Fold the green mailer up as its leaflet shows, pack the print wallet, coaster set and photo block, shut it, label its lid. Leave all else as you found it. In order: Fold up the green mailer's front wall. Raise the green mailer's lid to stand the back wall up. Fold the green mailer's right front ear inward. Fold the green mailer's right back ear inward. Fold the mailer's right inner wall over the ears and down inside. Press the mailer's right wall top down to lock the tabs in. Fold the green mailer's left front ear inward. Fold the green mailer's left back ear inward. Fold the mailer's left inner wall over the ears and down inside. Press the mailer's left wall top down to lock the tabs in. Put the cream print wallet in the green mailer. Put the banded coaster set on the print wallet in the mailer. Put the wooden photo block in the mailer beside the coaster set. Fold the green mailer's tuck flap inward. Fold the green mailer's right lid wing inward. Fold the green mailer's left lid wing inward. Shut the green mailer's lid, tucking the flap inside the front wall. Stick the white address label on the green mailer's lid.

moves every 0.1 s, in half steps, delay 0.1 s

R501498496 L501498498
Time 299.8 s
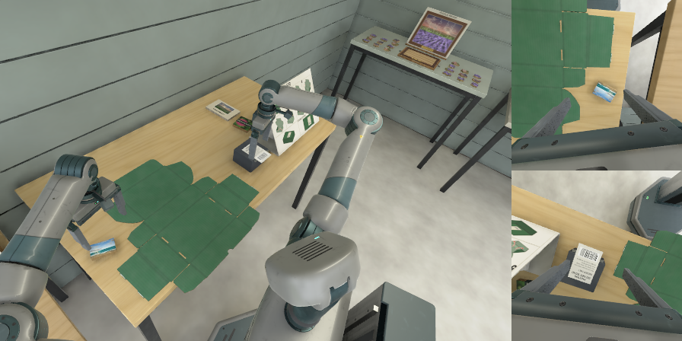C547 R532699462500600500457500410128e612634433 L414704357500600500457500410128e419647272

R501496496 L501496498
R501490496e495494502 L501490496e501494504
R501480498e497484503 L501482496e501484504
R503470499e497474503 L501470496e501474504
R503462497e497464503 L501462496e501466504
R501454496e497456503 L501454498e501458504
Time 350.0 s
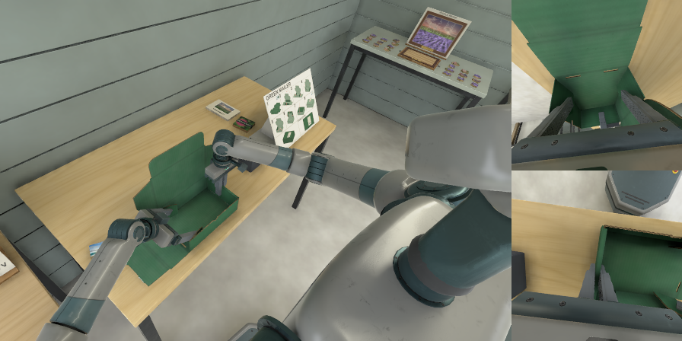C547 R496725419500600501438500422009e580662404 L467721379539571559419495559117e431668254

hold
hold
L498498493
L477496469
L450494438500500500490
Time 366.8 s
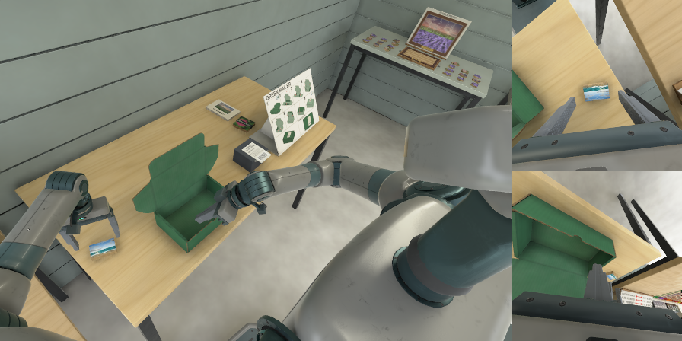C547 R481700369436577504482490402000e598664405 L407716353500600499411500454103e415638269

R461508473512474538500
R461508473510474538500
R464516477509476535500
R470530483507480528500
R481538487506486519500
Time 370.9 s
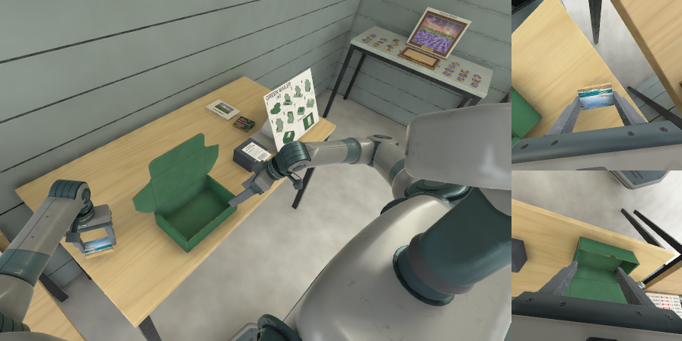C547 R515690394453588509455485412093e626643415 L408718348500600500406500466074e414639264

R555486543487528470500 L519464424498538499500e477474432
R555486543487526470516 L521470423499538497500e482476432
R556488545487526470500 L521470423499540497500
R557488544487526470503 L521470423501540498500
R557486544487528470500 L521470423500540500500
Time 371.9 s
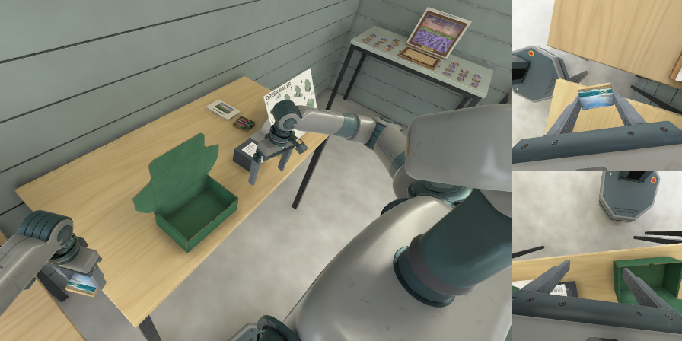C547 R538685413498600501420499440128e623632420 L416705317499600500403499523074e409628233

hold
L501498498498500499500
hold
hold
L503498499
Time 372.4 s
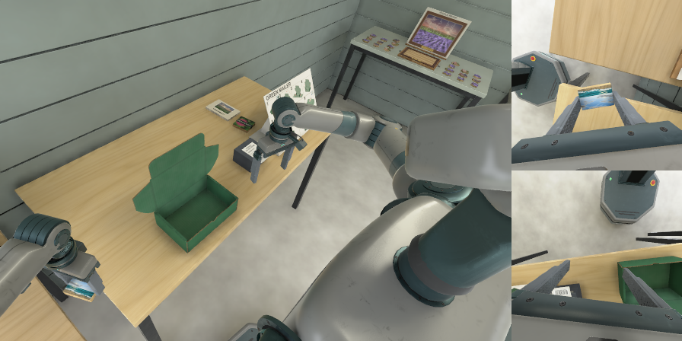C547 R539685414500600500419500441128e623631421 L416705315500600499403500526074e408627231

hold
R501498496
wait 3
R501496498
R501488498e495486502 L503488499e499490504
R501474498e495472502 L503474499e499474504
R503458499e497456503 L501456498e499458502
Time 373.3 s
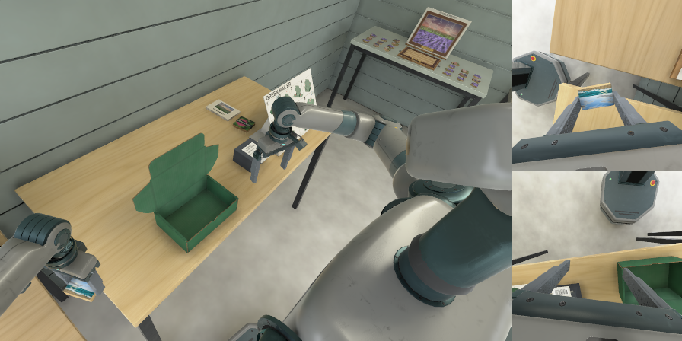C547 R538684414500600500419500441128e622630421 L416704315500600499403500526074e408627231

R503444499e495450502 L501442498e499450502
R503438499e495446502 L503438499e499448502
R503440499e493448502 L503440499e499448504
R501448498e496452501 L503448499e501454504
R503450499e496452501 L501448498e501452503
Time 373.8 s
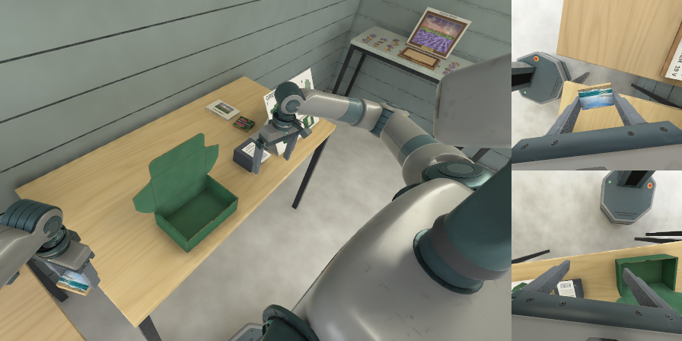C547 R539672414500600500419500441128e622619421 L416692315500600500403500526074e408616231

R501448498e496450501 L501448498e501452503
R503454499e496452501 L501454498e501452504
R503468497e496462499 L503468499e501462504
hold
hold
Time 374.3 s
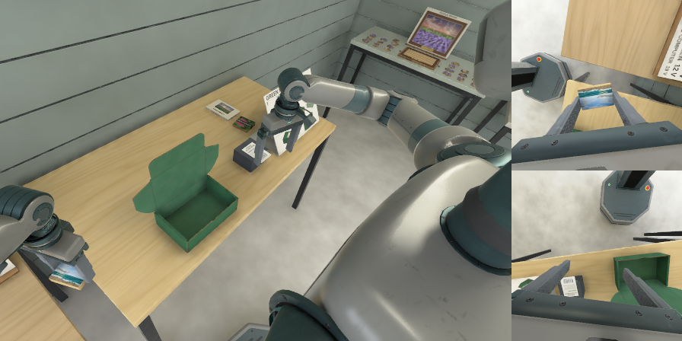C547 R539662413500600500419500441128e623608421 L416682315500600499403500526074e408605231

hold
hold
R501496498500500500500
hold
B500499501
B500494505
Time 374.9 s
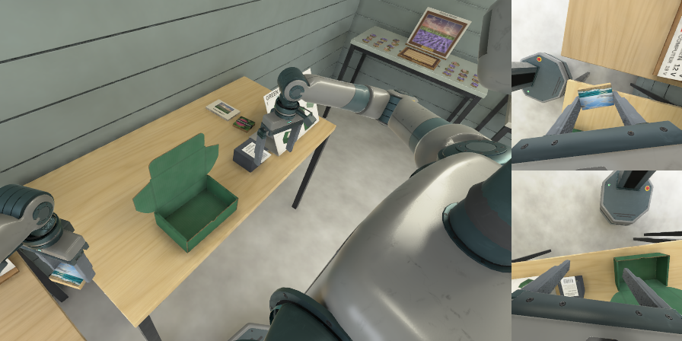C547 R539662413500600500419500441128e623608421 L416682315500600499403500526074e408604231

B501486511
B501478518
B501471524
B502464530
B503458535
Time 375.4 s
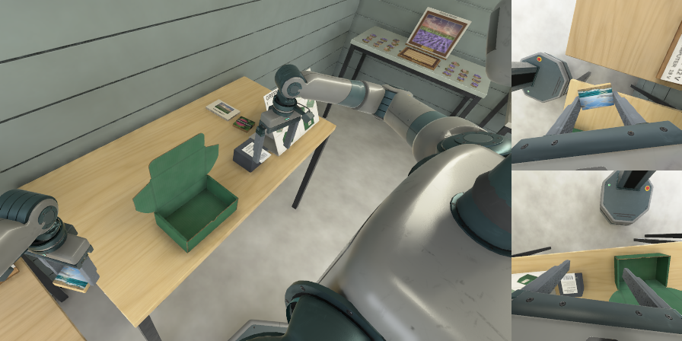C547 R537662417500600500422500437128e621608430 L420683313500600499402500521074e417604229

B503452541
B503447546
B504442550
B505438552
B506434555
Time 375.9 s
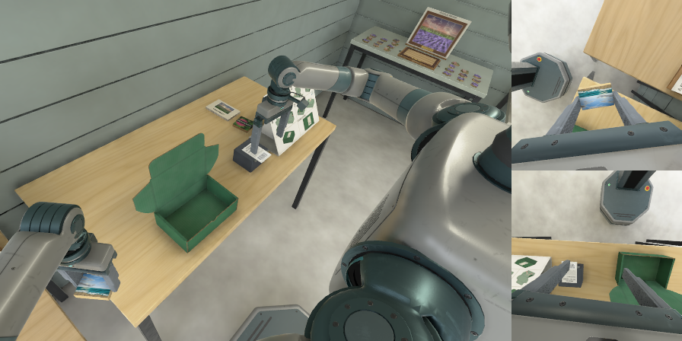C547 R532662432500600500435500424128e611608462 L436682307500600499400500503074e451604224

R503500503 B506432558
B506430560
B506429560
B506429560
B505430560
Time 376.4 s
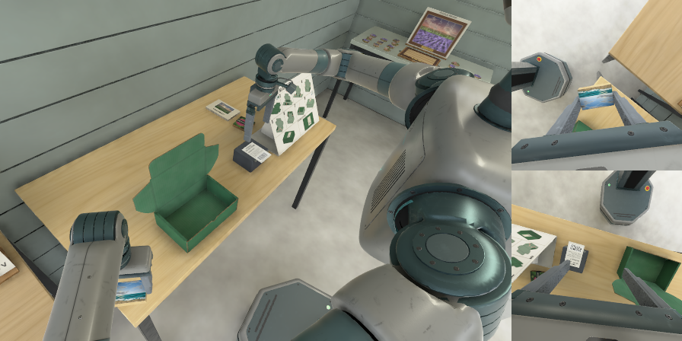C547 R523662447500600500451500413128e596608489 L454682306500600499402500483074e482604227

B505431559
B505434557
B505437554
B505441550
B504445546
